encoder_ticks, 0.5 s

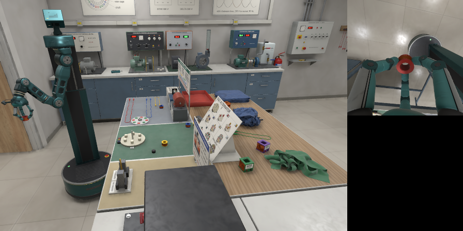R joints 64 18 129 16 -108 166, 269 -326 149, 0 0 -100, -77 64 0, 33, tips 0 -26 151, 22 13 152, -21 12 152. Torso joints 712. Base. Camera 1891 50 752, -81 40 -42, 45 89 -1
2778,2247,3515,2230,814,3936,33,0,-26,151,22,13,152,-21,12,152,712,0,0,2048

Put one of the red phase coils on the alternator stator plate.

2777,2247,3518,2230,813,3937,19,0,-8,144,-8,5,137,8,0,136,712,151,15,2183
